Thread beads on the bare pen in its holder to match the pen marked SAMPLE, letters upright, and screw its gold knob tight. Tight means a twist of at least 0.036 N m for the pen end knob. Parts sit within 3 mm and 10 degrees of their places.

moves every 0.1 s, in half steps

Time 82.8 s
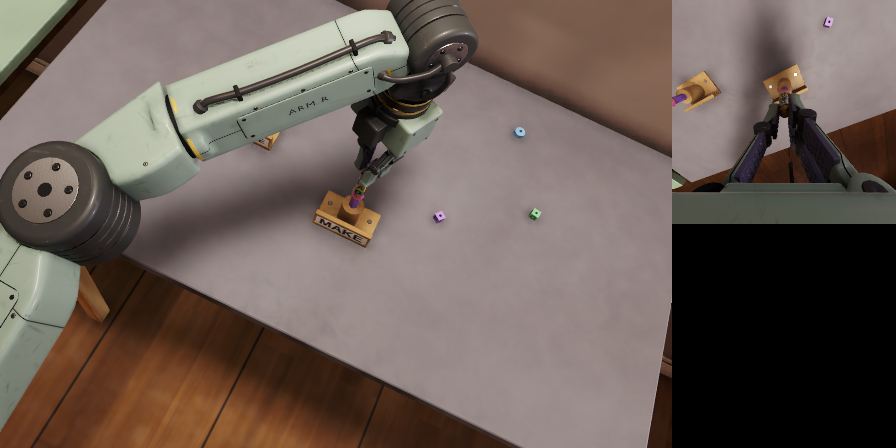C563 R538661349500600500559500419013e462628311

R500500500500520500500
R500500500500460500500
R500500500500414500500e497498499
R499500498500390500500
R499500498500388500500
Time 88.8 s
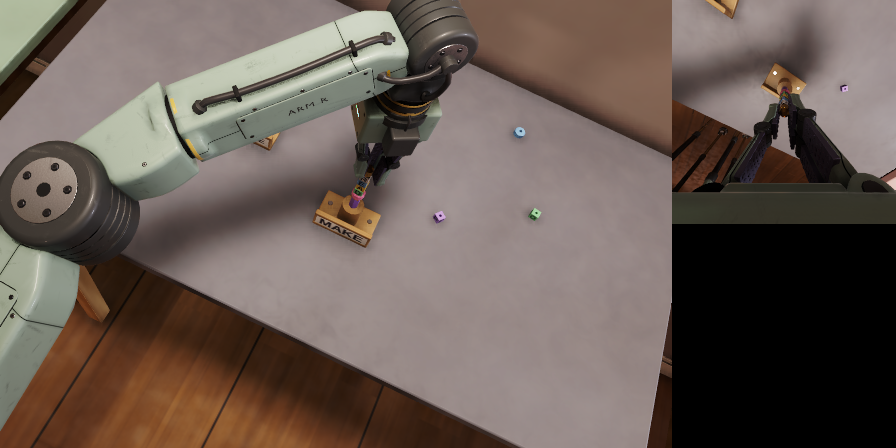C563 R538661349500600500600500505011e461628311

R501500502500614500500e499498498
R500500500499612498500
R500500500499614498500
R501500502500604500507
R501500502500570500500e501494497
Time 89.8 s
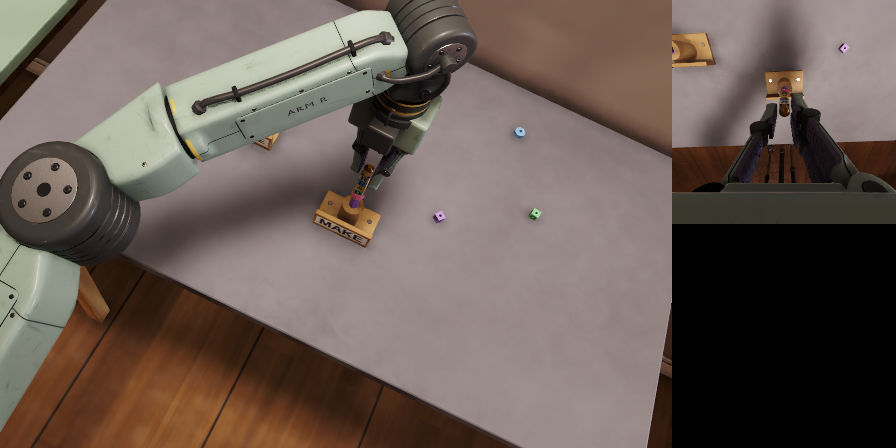C563 R538661349500600500594500465018e461629311

R500500500500388500500
R500500500500388500500
R500500500500388500500e500498500
R500500500500386500500
R499498498500388500500
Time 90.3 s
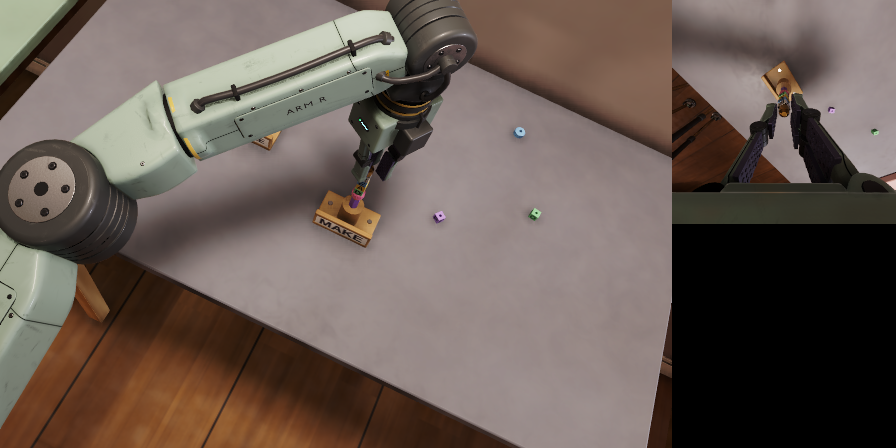C563 R538661349501600500577500564018e461628311

R499500498498386501500e502496499
R500502500498388501500
R502500499500388500500
R502500499500390500500e502494499
R500500500501388502500
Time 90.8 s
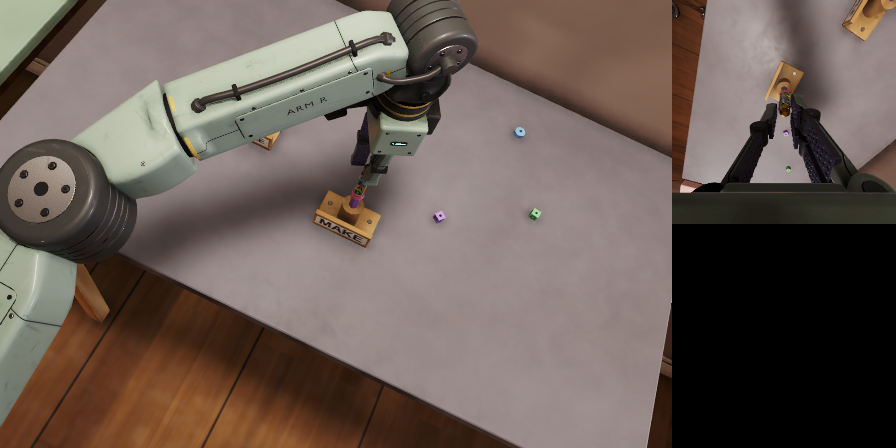C563 R539661349500600500484500599018e461627311

R500500500500386500500
R500500500500388500500e500498500
R501500502500388500500
R503500501500388500500
R500502500500390500500e499496498
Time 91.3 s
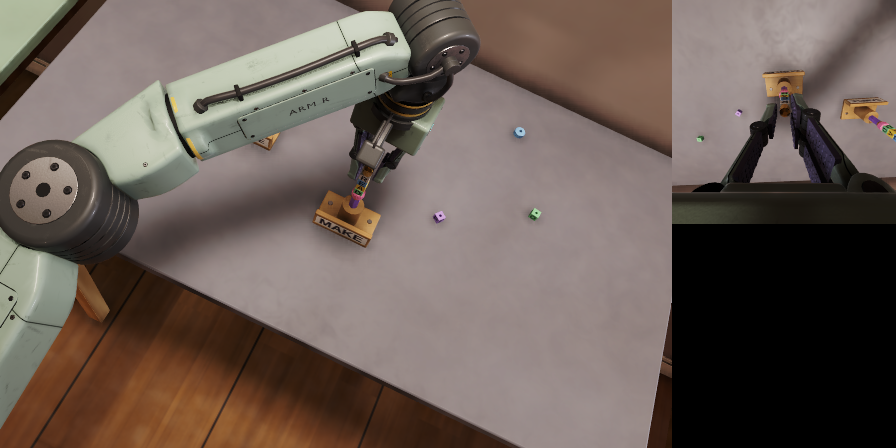C563 R539661349500600500407500536018e461627311

R500500500500388500500
R499498503500388500500
R500498500499386498500e498492501
R500502500500388500500
R498500501500388500500
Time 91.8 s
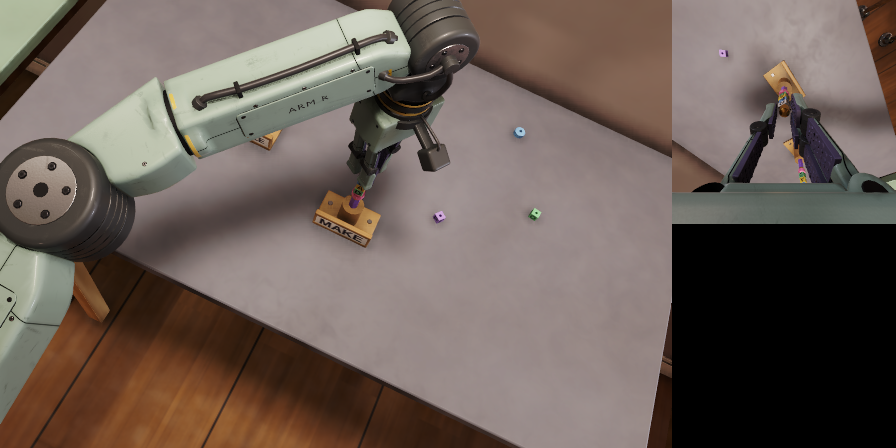C563 R539661349500600500421500438018e461626310

R500500500500386500500
R499500503500386500500e497494499
R500500500500386500500
R498500501500394500491
R500500500500434500500
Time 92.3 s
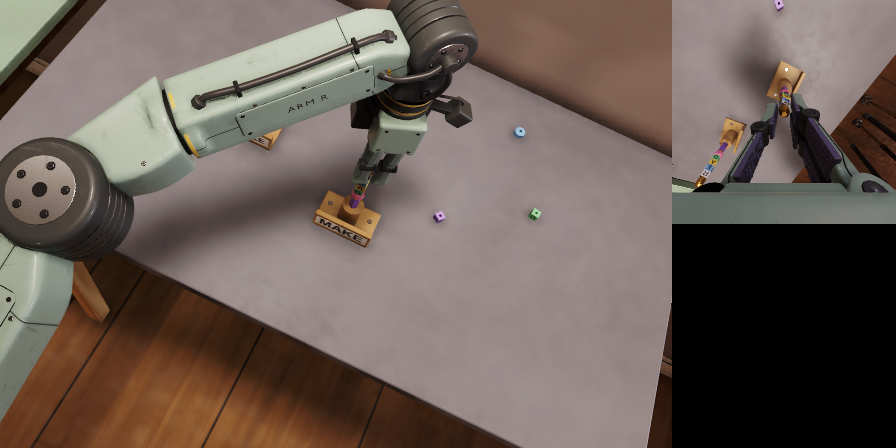C563 R539661349500600500502500400016e461625310

R500500500500472500500
hold
hold
R500500500500502500497
hold
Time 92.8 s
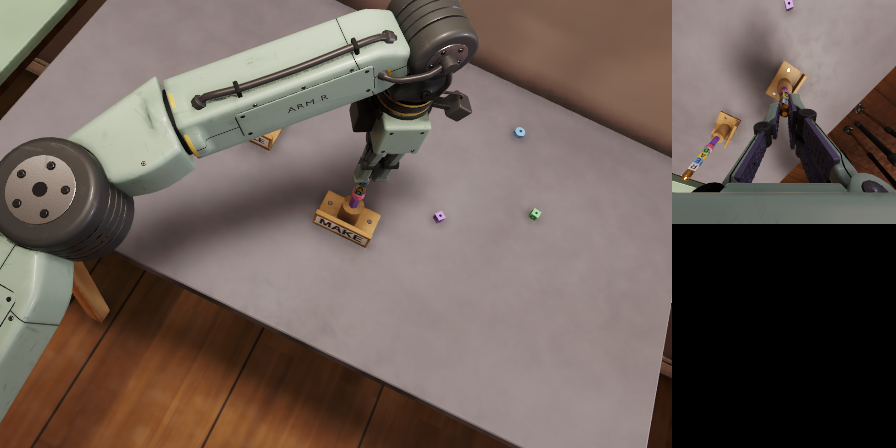C563 R539661349500600500514500401011e461626310

R500500500500508500500
R500500500500546500500e499494498
R500500500500588500500
R500500500500608500500
R500500500500612500500e503502501
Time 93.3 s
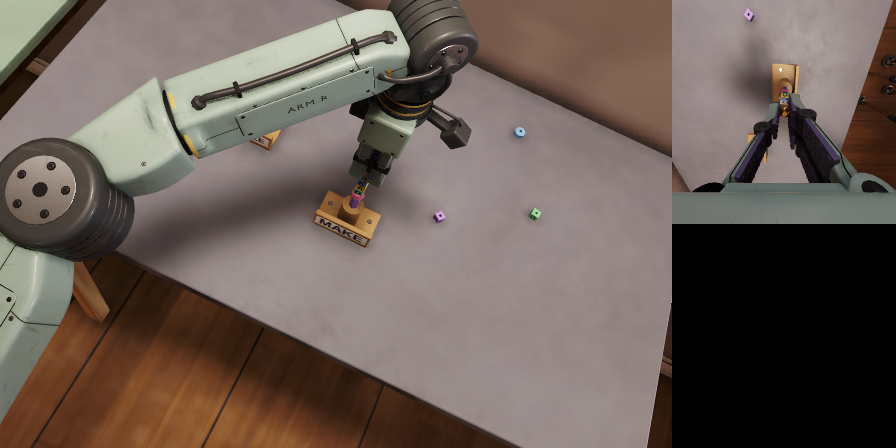C563 R539662349500600500453500412011e461626310

R500500500500614500500
R500500500500614500500
R500500500500612500500e501502502
R502500499500612500500
R499500498500612500500
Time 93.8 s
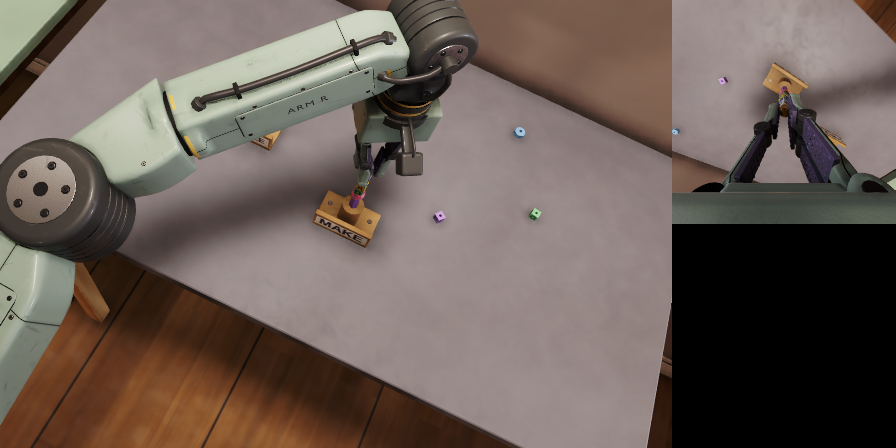C563 R539662349500600500401500486011e461626311

R499500498500614500500e503498501
R500500500500612500500
R500500500500612500500
R500500500500612500500
R500500500500614500500e499496498
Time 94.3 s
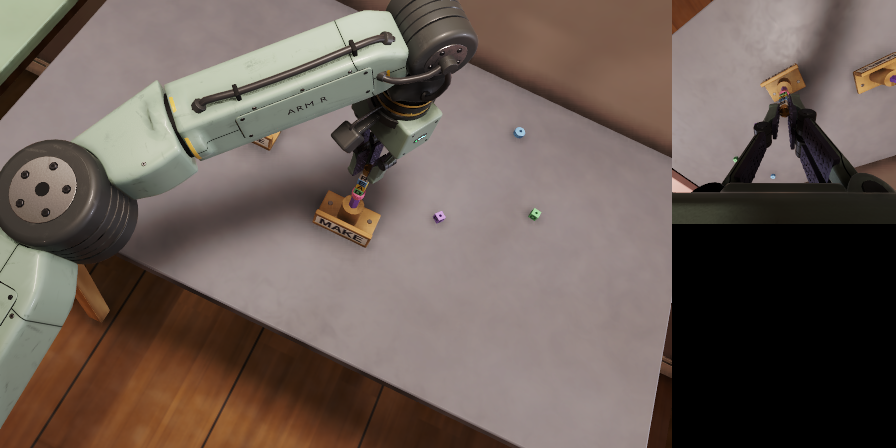C563 R539662349500600500447501585011e461628311

R499500498500614500500
R497500499500612500500
R498500501500612500500
R500500500502610499500e501500502
R500500500502614499500
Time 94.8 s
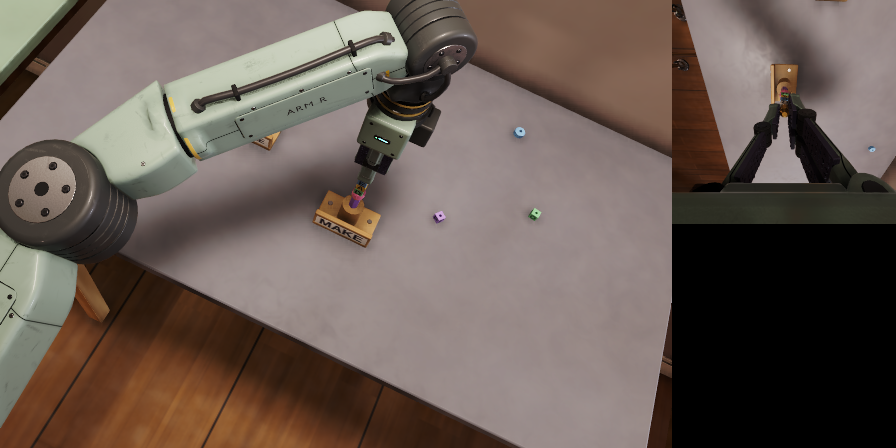C563 R539662349500600500546500589011e461628311

R498500501500612500500
R498500501500612500500e503498501
R500500500500614500500
R501500502502614499500
R501500502500612500500e499502498
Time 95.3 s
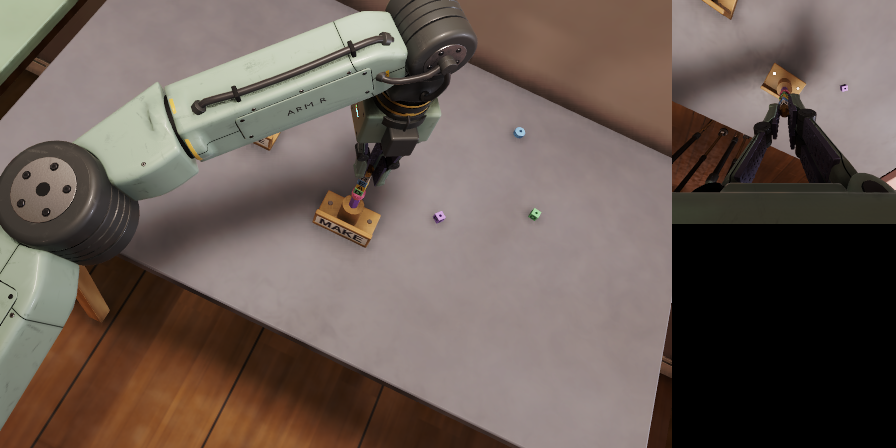C563 R538662349500600500599500515011e461629311

R500500500500610500500
R500500500500610500500
R500500500500612500500e502498499
R501500502500608500507
R501500502500570500500
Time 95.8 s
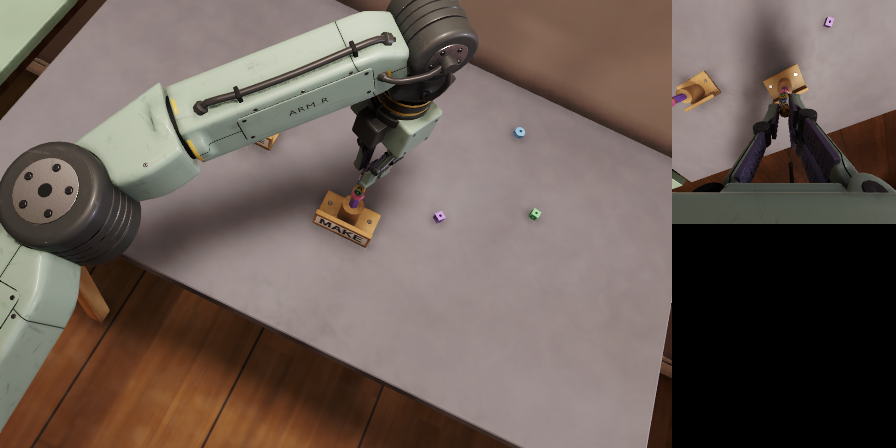C563 R538662349500600500559500419015e462629311

R500500500500522500500
R500500500500460500500
R500500500500412500500e497496499
R499500498500392500500
R499498498500388500500
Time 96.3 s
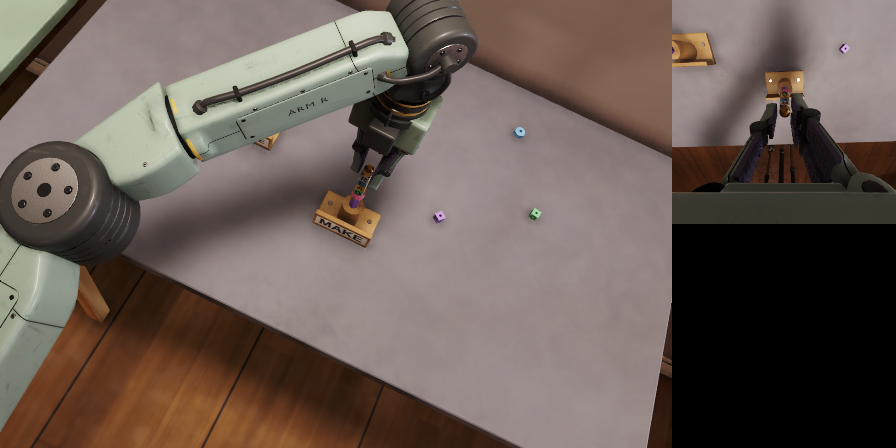C563 R538662349500600500590500456018e461628311

R500500500500388500500e496500500
R500500500500388500500
R500500500500390500500e497496499
R502500499500390500500
R500500500500388500500
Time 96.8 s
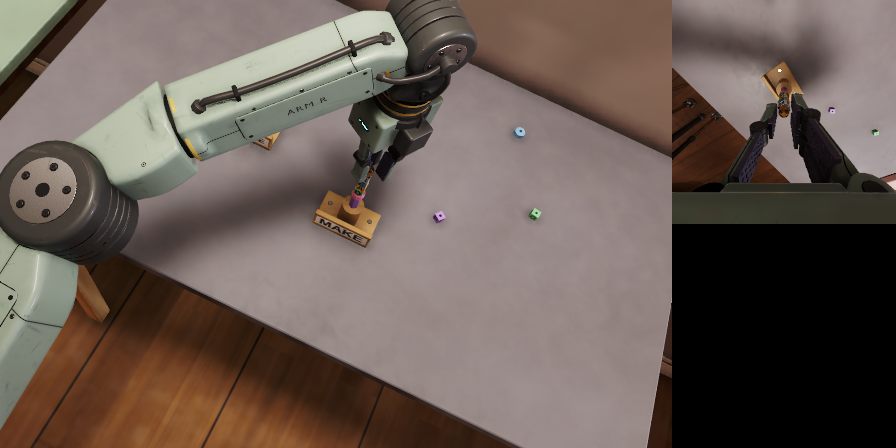C563 R539661349500600500577500564018e461628311

R499500498500386500500e496496502
R500500500500388500500
R502500499500386500500
R502502499498388501500e503496497
R500500500498386501500
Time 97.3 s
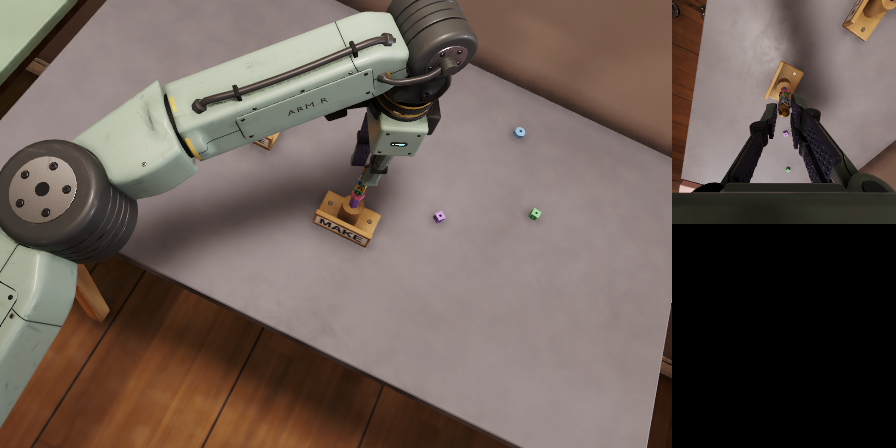C563 R539662349500600500483500599018e461628311

R500498500500386500500
R500500500500388500500e500498500
R500502500500388500500
R501500502500388500500
R501500502500386500500e502496499
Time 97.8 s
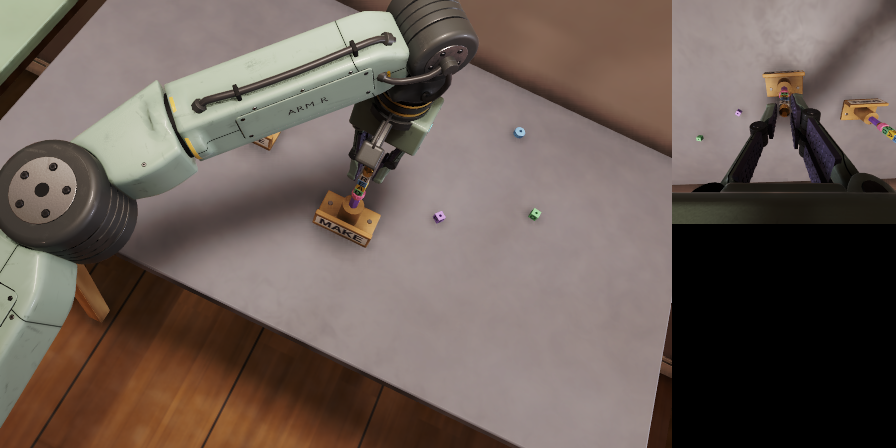C563 R539662349500600500406500535018e461627311

R500500500500388500500
R500500500500388500500e497494499
R500500500500386500500
R501498502500388500500
R498500501500388500500e500494500
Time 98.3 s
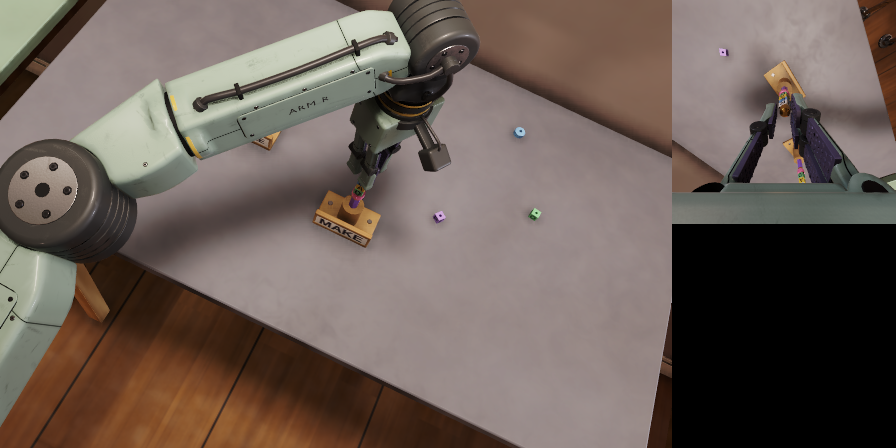C563 R539662349500600500422500438018e461626310

R498500501500388500500
R498500501500394500490
R500500500500430500500
R500500500500470500500
hold
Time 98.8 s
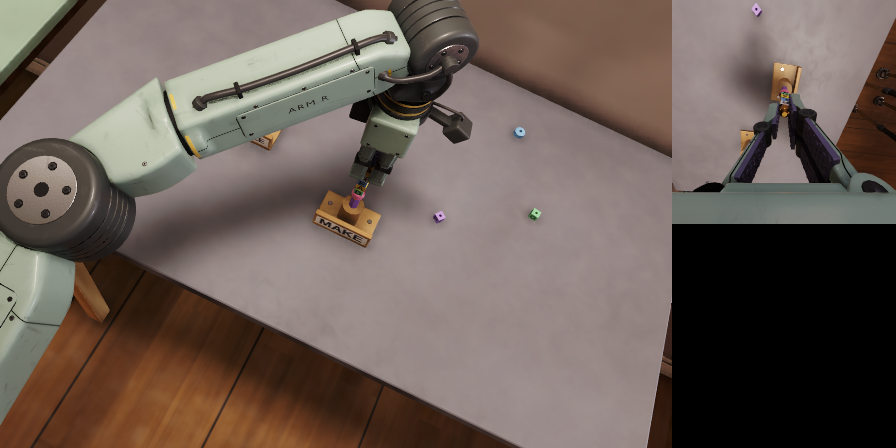C563 R539662349500600500474500403011e461626310

R500500500
hold
hold
hold
hold
R500500500500542500500e499494498
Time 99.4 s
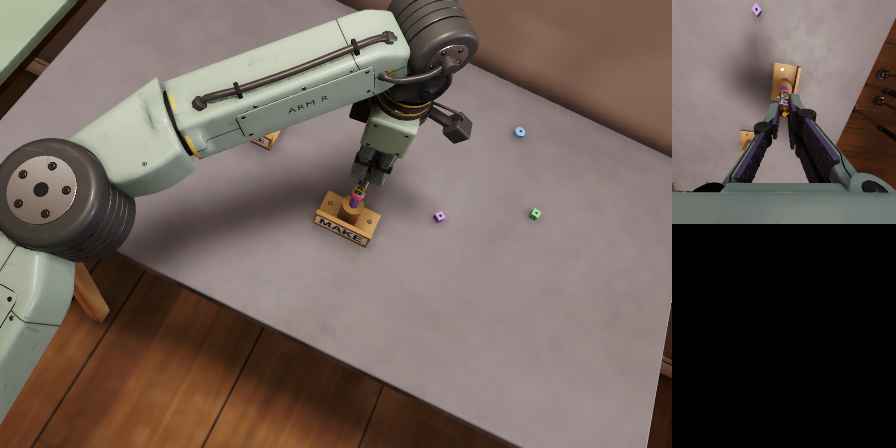C563 R539662349500600500470500405010e461626310

R500500500500586500500
R500500500500602500500
R500500500500604500500
R500500500500606500500e500500500
R500500500500606500500
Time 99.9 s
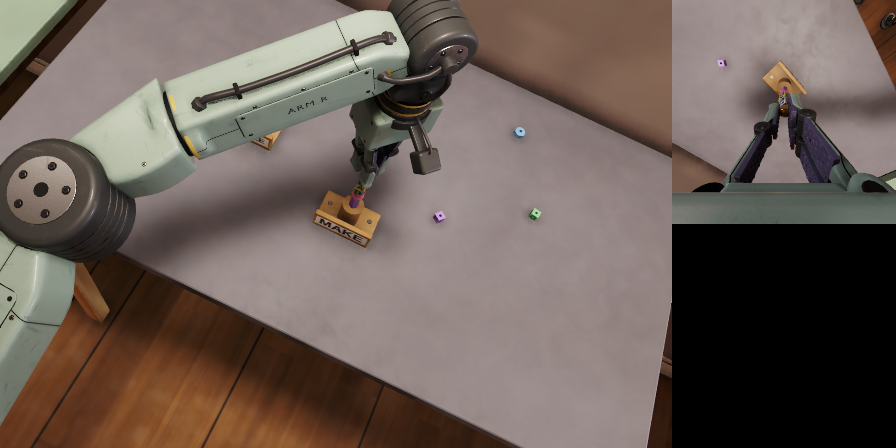C563 R539662349500600500405500469010e461626311

R500500500500604500500
R499500498500604500500e501500502
R499500498500606500500
R500500500500606500500
R500500500500604500500e504500500
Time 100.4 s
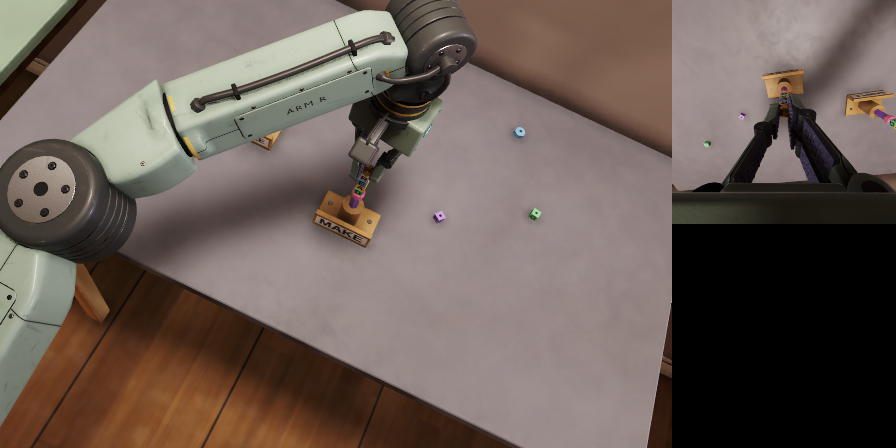C563 R539662349501600500420501561010e461627311

R500500500501606502500
R499500498500606500500
R499500498500604500500e498500501
R500500500500606500500
R500500500500606500500
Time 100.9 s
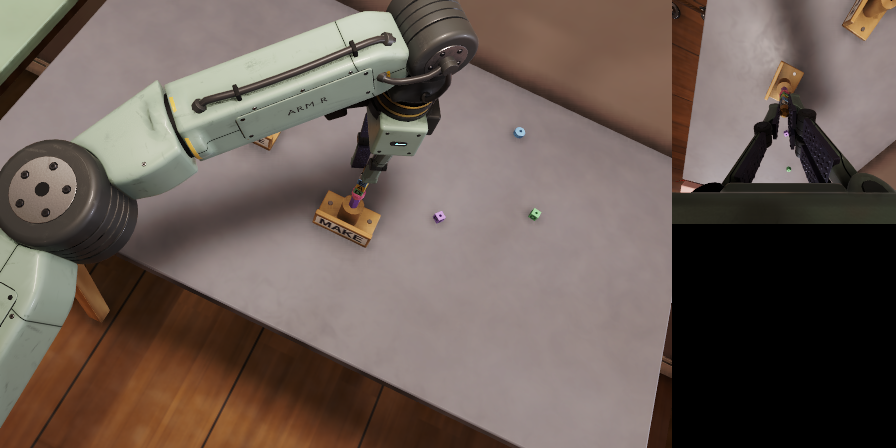C563 R539662349500600500506500600010e461628311

R498500501500606500500e498502501
R498500501502604499500
R500500500502604499500
R500500500500604500500e500500500
R500500500500604500500
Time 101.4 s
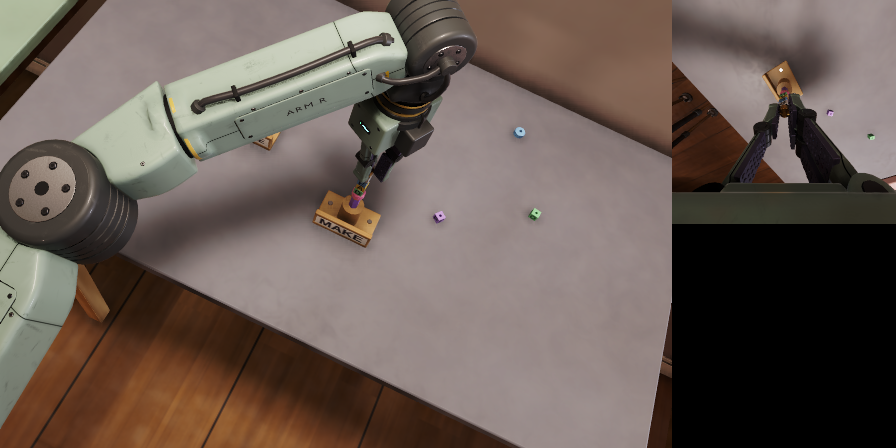C563 R538662349500600500580500560011e461628311

R500500500500606500500
R501502502500606500500e499502498
R501502502500598500500
R500500500500564500500
R500500500
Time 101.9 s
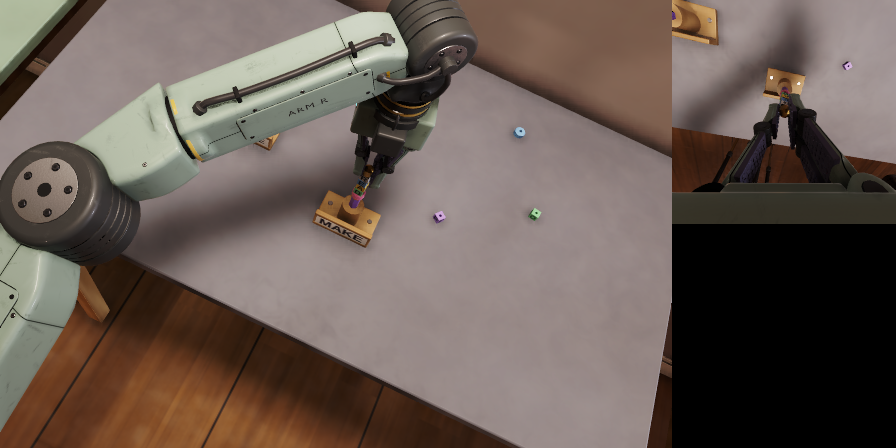C563 R538662349500600500598500480011e461629311

hold
hold
R500500500500518500500
R500500500500532500500
R500500500500526500500
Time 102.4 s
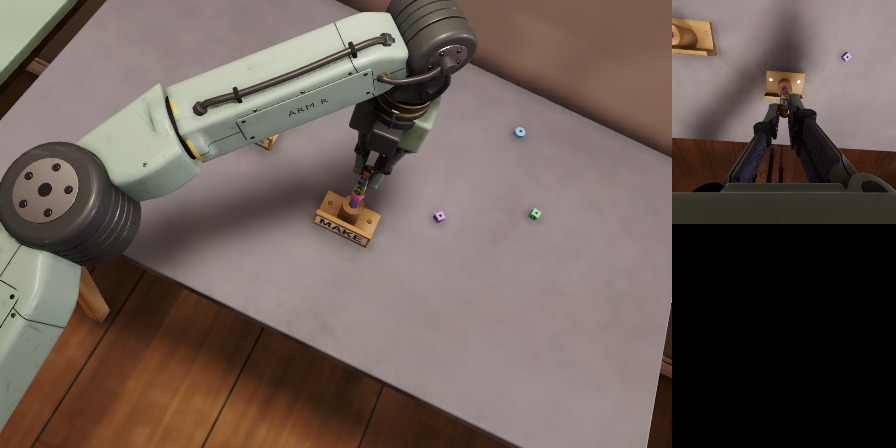C563 R538662349500600500594500465011e461629311

hold
hold
R500500500500502500525
hold
R500498500
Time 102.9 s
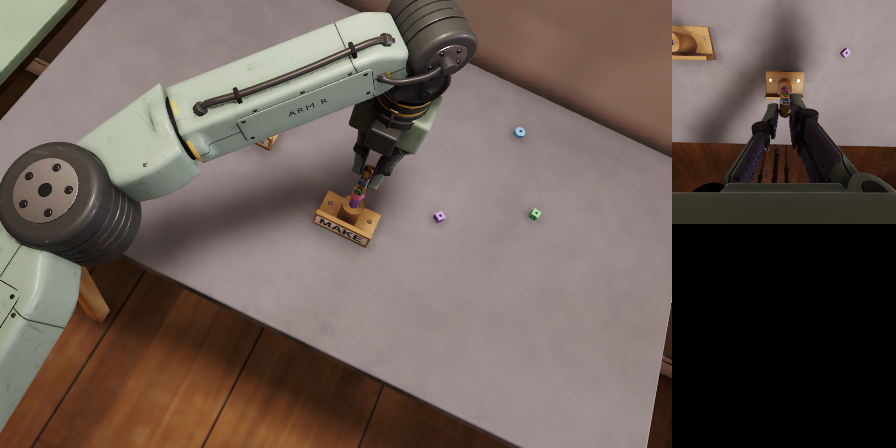C563 R538662349500600500593500462018e461629311

R500494500500498500500
R500486500
R499476498
R492458492e499472492
R484442483e489464494
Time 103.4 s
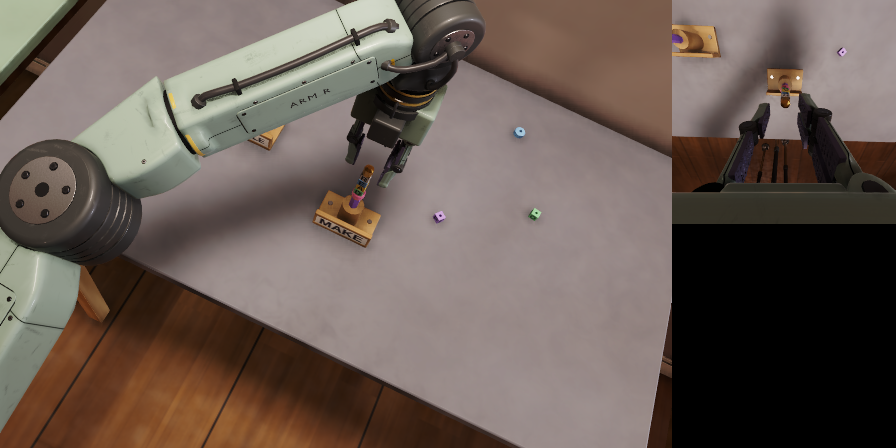C563 R537655348500600500593500463036e462626310

R474432474e475464498
R468434466
R470448471
R481464480
R491482489
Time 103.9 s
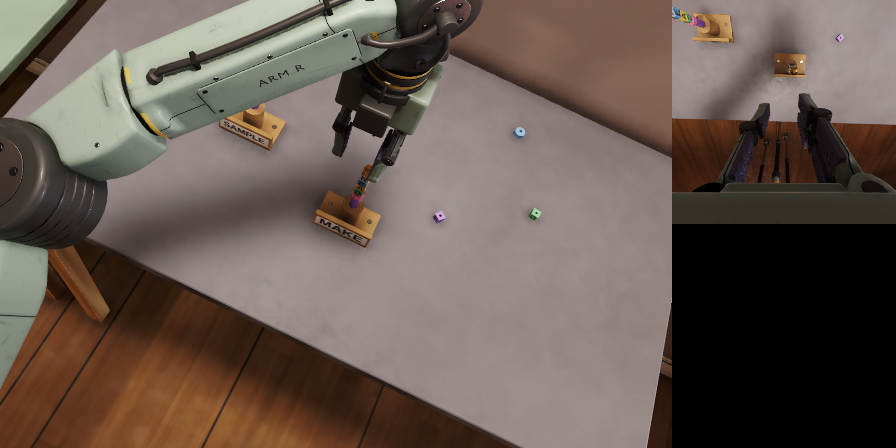C563 R531641341500600500593500463036e455619310

hold
hold
hold
R500500500
hold
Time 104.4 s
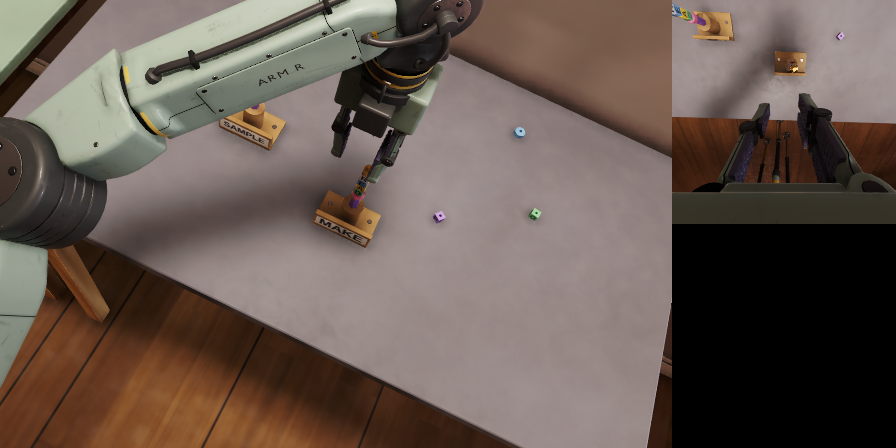C563 R531641341500600500593500463036e455618310

hold
hold
hold
hold
hold
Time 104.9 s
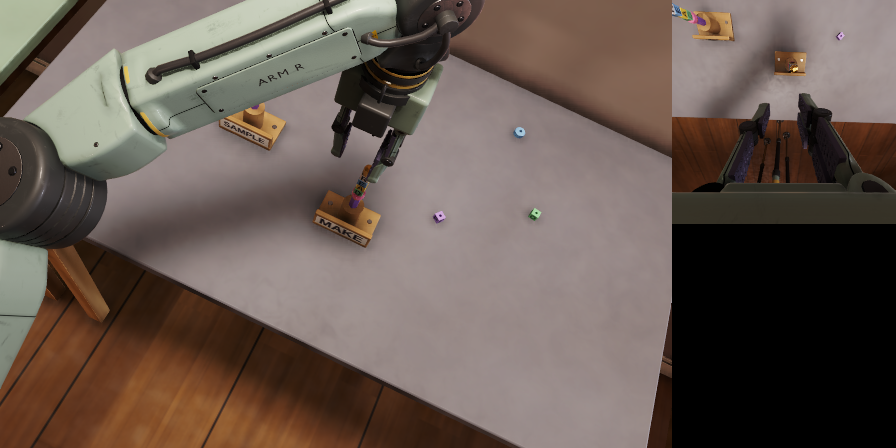C563 R531641341500600500593500463036e455618310

done
